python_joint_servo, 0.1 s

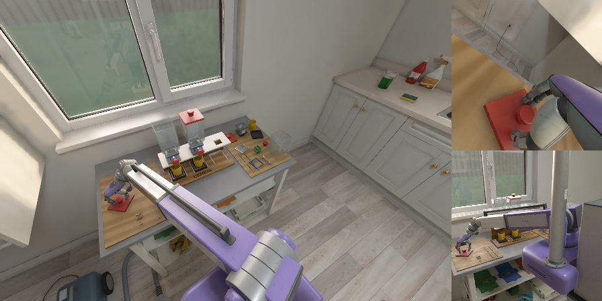R joints -15 77 225 37 -63 -75, 726 294 34, 1 0 -100, 23 97 0, 48, tips 15 16 122, 24 79 123, 6 79 123, -9 32 78, -18 32 70. Torso joints 692. Base. Camera 23 125 874, 58 -41 -71, -58 -82 0
arm.servo_j([-0.265, 1.348, 0.225, 0.641, -1.093, -1.307])
arm.gripper.move(0.048)
arm.move_thumb(0.015, 0.016, 0.122)
arm.move_index(0.024, 0.079, 0.123)
arm.move_middle(0.006, 0.079, 0.123)
arm.move_ring(-0.009, 0.032, 0.078)
arm.move_little(-0.018, 0.032, 0.070)
torso.move(0.692)
base.move(0.000, 0.000, 0.000)

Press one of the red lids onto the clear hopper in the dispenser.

arm.gripper.move(0.040)
arm.move_thumb(0.015, 0.020, 0.122)
arm.move_index(0.024, 0.075, 0.123)
arm.move_middle(0.006, 0.073, 0.123)
arm.move_ring(-0.009, 0.031, 0.077)
arm.move_little(-0.018, 0.032, 0.071)
